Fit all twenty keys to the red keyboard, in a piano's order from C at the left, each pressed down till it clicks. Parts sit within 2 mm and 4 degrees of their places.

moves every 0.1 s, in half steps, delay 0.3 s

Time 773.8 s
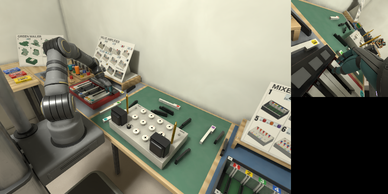C534 R444640472500600500582500442017t513524607i518554607m502553607e408552419

R489476488503504505500t500494498i500505498m501507498
R459474468507508510500t500497498i500503498m501503498
R431482449509512513500i500500499m501500499
R422496443509512513500
R435508451507510510500t500501500
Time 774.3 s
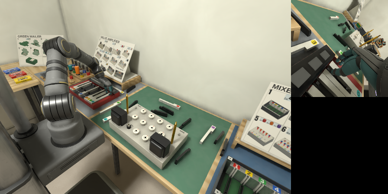C534 R444639471499600501581501442027t513520606i518559606m502560606e408551418

R459516468
R481522484
R493524493
R499522498
R502514499
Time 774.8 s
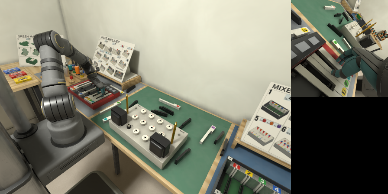C534 R432638463493600507577510437028t513519605i518559605m503560605e406544410

hold
Rm500500501
hold
hold
R500502500t500504500i500497501m500497501
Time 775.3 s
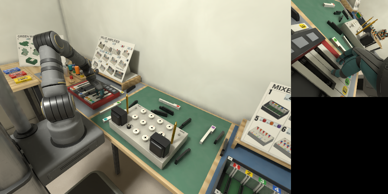C534 R431640462493600507577509437026t513520605i518558605m503559605e405544411

R502492499500500500500t501507499i500498500m500499500
R503478500t501517496i499491498m500495499
R510466500t502524491i499485495m500492497
R532458497t502519493
R560462494500502500500t499488503i500506502m500502501
R603474490
R641486487499504498500
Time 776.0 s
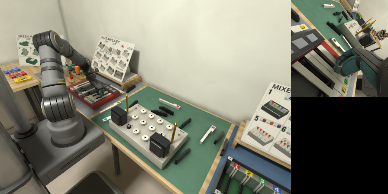C534 R431638462494600506577509437003t514535601i517549603m503553604e405543410

R674494481499504498500
R693498477498506497500
R700498470498506497500
R702498466498506497500
R701498457498506497500
